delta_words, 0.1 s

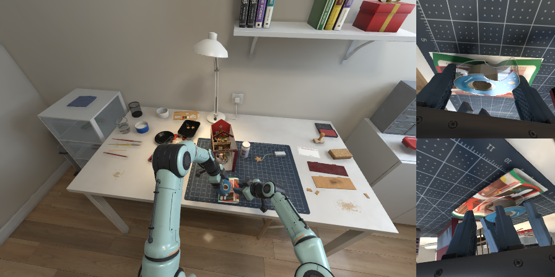R 151 771 451, -45 74 50, -73 1 -68, 29. L 84 794 475, 42 90 -12, 27 0 96, 82. Camera 820, 0 69 72, 100 0 0

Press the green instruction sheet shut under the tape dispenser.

R right 27 up 36 near 32 tipaway 0 open 21 L open 12
